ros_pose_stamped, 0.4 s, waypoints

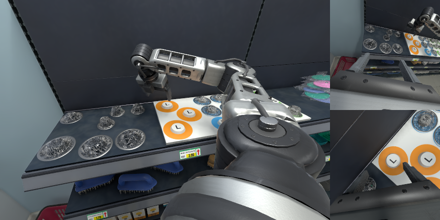R 401 -520 1097, 7 -48 -87, -99 -14 0, 97. L 374 -5 1247, 38 -73 -57, -84 -53 12, 83. Base. Head -58 33. Camera 87 -76 1373, 45 -71 -54, -85 -53 0
right_pose: {position: {x: 0.4012, y: -0.5203, z: 1.0974}, orientation: {x: 0.730, y: -0.636, z: 0.191, w: 0.165}}
right_gripper: {position: 0.0970}
left_pose: {position: {x: 0.3738, y: -0.0054, z: 1.2471}, orientation: {x: 0.788, y: -0.405, z: 0.378, w: 0.270}}
left_gripper: {position: 0.0832}
base: {forward: 0.0000, left: 0.0000, turn_left: 0.000}
head: {pan: -1.011, tilt: 0.576}

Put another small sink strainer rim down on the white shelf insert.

right_pose: {position: {x: 0.4787, y: -0.4274, z: 1.0984}, orientation: {x: 0.717, y: -0.634, z: 0.219, w: 0.192}}
left_pose: {position: {x: 0.3739, y: -0.0049, z: 1.2467}, orientation: {x: 0.788, y: -0.405, z: 0.378, w: 0.270}}
